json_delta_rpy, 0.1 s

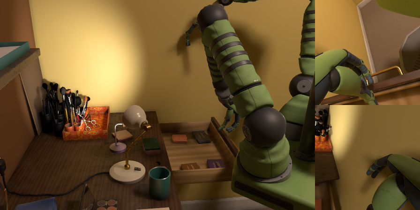R 562 -220 494, 0 0 -100, 100 0 0, 118, tips 15 -28 141, 23 110 144, 6 110 144. L 362 -159 120, 23 15 -96, 50 83 25, 37, tips 15 -15 147, 23 -67 144, 6 -66 143. Camera -180 1053 765, 57 -73 -38, -78 -62 1

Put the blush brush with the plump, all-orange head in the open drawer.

{"left": {"position": {"x": 16.4, "y": 13.0, "z": 8.2}, "rotation": {"roll": -1.2, "pitch": -1.5, "yaw": 3.7}}}
